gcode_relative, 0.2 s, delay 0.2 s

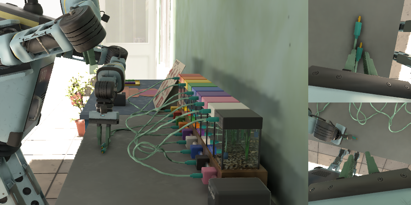R 284 -138 1173, 19 10 -98, 44 -90 -1, 30. L 315 -4 842, -4 -17 -98, -98 20 0, 20. Base. Camera 419 -1527 1294, 6 98 -19, 100 -6 1

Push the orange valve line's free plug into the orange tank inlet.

T2 G91 G1 X0.3 Y1.0 Z-4.7
